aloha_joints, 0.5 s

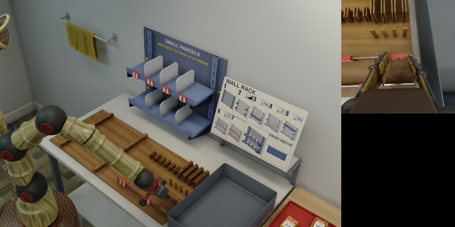R joints 30 -7 48 94 48 35 -91, 575 -176 61, 48 22 -85, 41 -91 0, 49. Torso joints 62. Camera 93 -1260 1425, 33 73 -60, 91 -41 1
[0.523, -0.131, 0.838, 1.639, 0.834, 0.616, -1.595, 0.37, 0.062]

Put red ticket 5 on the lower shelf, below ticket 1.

[0.518, -0.170, 0.750, 1.658, 0.734, 0.689, -1.465, 0.29, 0.062]
